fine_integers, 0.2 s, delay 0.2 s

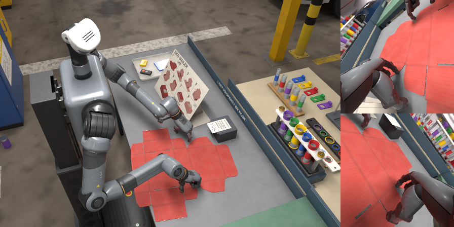R 408 -293 29, -6 -16 -99, 99 15 -8, 47, tips 17 4 123, 27 89 124, 6 44 75, -13 41 67. L 494 25 27, 6 15 -99, -61 78 8, 45, tips 17 -4 122, 27 -88 124, 6 -44 75, -13 -40 67. Base. Camera 60 -1023 1353, 23 66 -71, 95 -32 0
40798,-29303,2931,19961,23359,-2463,4669,1713,363,12273,2748,8935,12371,560,4429,7548,-1313,4054,6661,49394,2543,2669,-9787,28637,1902,4545,1715,-401,12227,2736,-8820,12384,560,-4371,7515,-1308,-3999,6672,0,0,0

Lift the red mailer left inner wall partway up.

39971,-28259,5380,17920,25267,-2177,3581,1727,1344,12064,2647,7929,12272,560,4329,7348,-1295,4067,6626,48266,3658,5295,-9111,29010,1457,2816,1728,-1713,11798,2607,-7673,11957,560,-4371,7315,-1308,-3999,6572,1,0,-1
